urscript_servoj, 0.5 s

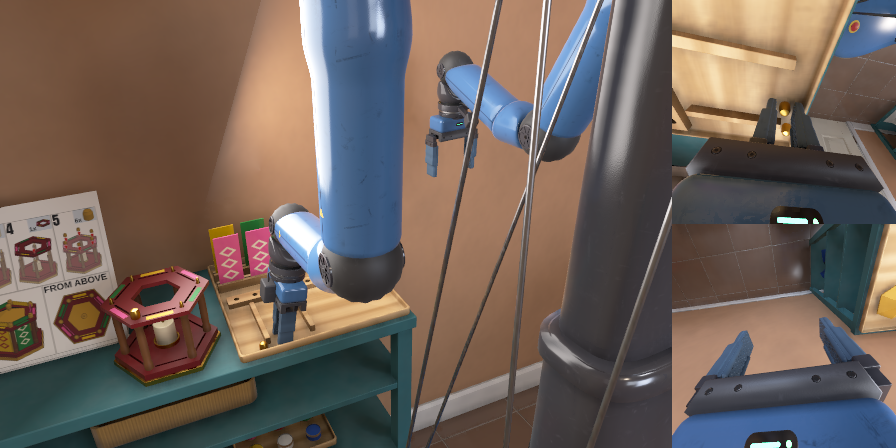R joints 6 20 87 0 -107 -6, 553 -263 1004, 0 0 -100, 0 100 0, 94. L joints -4 -7 87 -10 -81 92, 383 235 823, 0 17 -99, -100 5 0, 23. Torso joints 832. Base. Camera -410 458 1450, 82 -36 -44, -42 -91 -5
servoj([0.1005, 0.3564, 1.5164, -0.0002, -1.8729, -0.1005]) # right
rq_move(0) # right
servoj([-0.0622, -0.1142, 1.5217, -0.1738, -1.4158, 1.6105]) # left
rq_move(193) # left
set_torso([0.832])
set_base([0.000, 0.000, 0.0000])

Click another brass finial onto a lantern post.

servoj([-0.0596, -0.1137, 1.5169, -0.1737, -1.4106, 1.6089]) # left
rq_move(255) # left
set_base([0.000, 0.000, 0.0002])
